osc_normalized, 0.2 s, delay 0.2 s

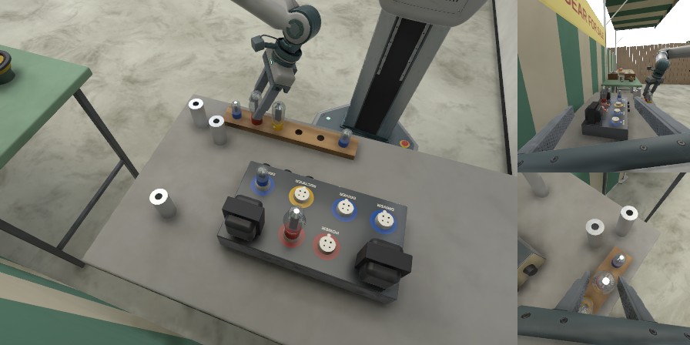R 508 -324 82, 24 -34 -91, -81 -58 0, 59. L 660 339 254, 32 -94 -7, -94 -33 11, 128. Base. Camera 1045 -39 701, -47 -25 -85, -44 90 -2

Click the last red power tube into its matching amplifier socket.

[0.000, 0.000, 0.000, 0.000, 0.000, 0.000, 0.08, 0.000, 0.000, 0.000, 0.000, 0.000, 0.000, -1.00, 0.000, 0.000, 0.000]
